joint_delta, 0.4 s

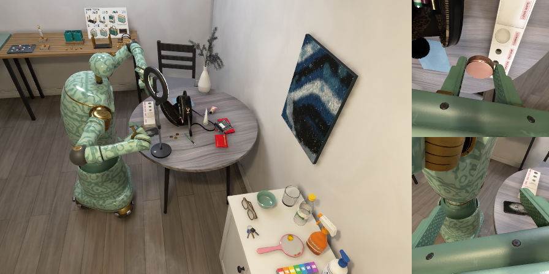R joints 87 113 -67 118 -58 127 -157, 253 -351 295, -30 88 -37, 86 41 30, 110. L joints 135 29 -99 122 -112 108 -45, 443 104 227, 22 12 -97, -96 20 -19, 40. Torso joints 191. Base. Camera 279 -1529 1306, 25 69 -68, 95 -29 5

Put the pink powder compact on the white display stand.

L422464412555416469569496 B500500500
